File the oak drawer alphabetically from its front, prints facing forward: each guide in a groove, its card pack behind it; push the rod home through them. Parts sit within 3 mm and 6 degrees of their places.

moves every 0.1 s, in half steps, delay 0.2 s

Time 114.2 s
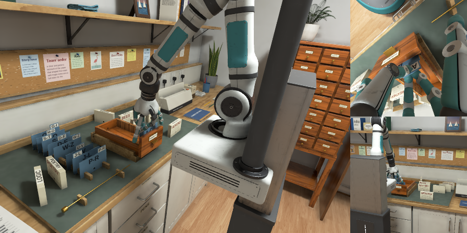C523 R477608467492598515415485550000t500496644i600467640m506507647r495507647l411471645e542468431

R506516507
R502508501499500502500t500499499m500500499r500500499
R502500499m500500499r500500499
Rt500498499i501500499m501502499r499501499l498500499
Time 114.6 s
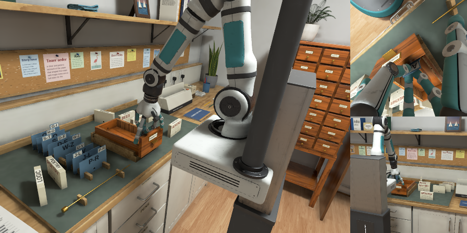C523 R478612469488599510415485551004t500494645i600467640m507509648r493509648l411471645e539469434

R504496501t500493500i505499496m502503499r498503499l491497496
R502494501t500491501i508498494l487496493
R502488501t500494502i510497492m501502500l484495490
R502470501i508497493l487496491
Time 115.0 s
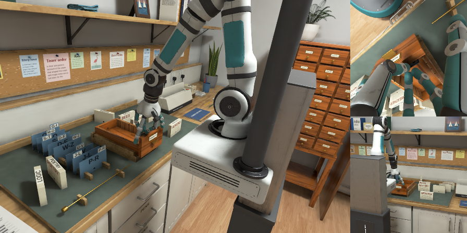C523 R478612469488599510416485551009t500489645i602467638m508511647r492511647l406469643e540469434

R498458509498500499500t500497501i506498495m501502500r498502500l489497492
R483474547497498497500t500494500m503505500r497505500l493498494
R466498589494498495500t500491500m505507500r495507500
R458516611492500494500m505507500r495507500
